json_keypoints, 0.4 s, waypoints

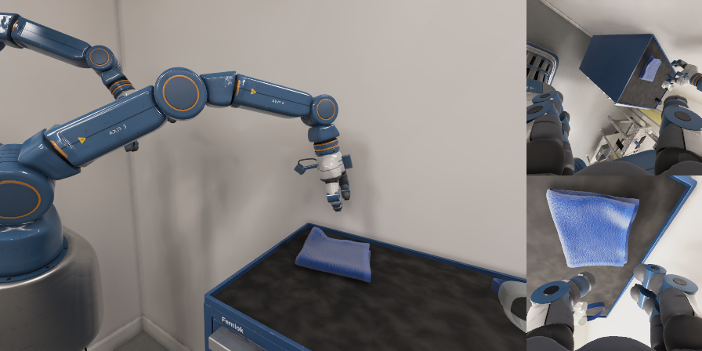R 539 -596 1114, 16 -24 -96, 97 24 10, 44, tips 0 -34 116, 15 32 118, -15 32 118. L 340 -117 1261, 23 -53 -82, 50 -66 56, 115, tips 0 72 116, 15 -71 117, -15 -71 117. Camera -103 -807 1305, 81 55 -21, 57 -82 2
{"right": {"points": [519.9, -567.1, 1228.4, 507.9, -604.0, 1110.5, 569.5, -588.6, 1116.6], "thumb": [0.0, -34.3, 116.4], "index": [15.3, 32.2, 117.5], "middle": [-15.4, 32.1, 117.7]}, "left": {"points": [312.3, -53.4, 1359.3, 372.9, -161.2, 1299.0, 306.1, -72.3, 1223.2], "thumb": [0.0, 72.0, 115.6], "index": [15.2, -70.6, 117.3], "middle": [-15.2, -70.6, 117.3]}}

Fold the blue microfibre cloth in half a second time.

{"right": {"points": [495.5, -572.0, 1259.5, 464.6, -613.6, 1144.2, 542.1, -595.6, 1144.4], "thumb": [0.0, -41.7, 116.3], "index": [15.3, 40.8, 117.4], "middle": [-15.4, 40.8, 117.6]}, "left": {"points": [312.0, -53.6, 1359.4, 372.6, -161.4, 1299.1, 305.9, -72.4, 1223.3]}}
